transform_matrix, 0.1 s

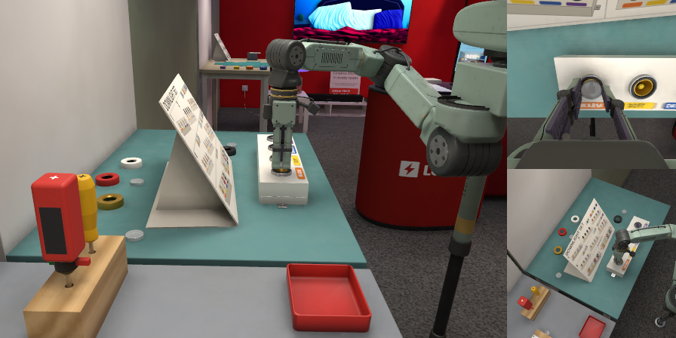R 601 -126 94, 0 0 -100, 0 -100 0, 34. Base. Camera 676 838 413, -1 -94 -34, -100 0 3
matrix: 1.000 0.004 -0.001 0.601 0.004 -1.000 0.000 -0.126 -0.001 0.000 -1.000 0.094; gripper: 0.034
base: 0.000 0.000 0.000

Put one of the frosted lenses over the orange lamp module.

matrix: 1.000 0.004 -0.001 0.600 0.004 -1.000 0.000 -0.126 -0.001 0.000 -1.000 0.086; gripper: 0.029
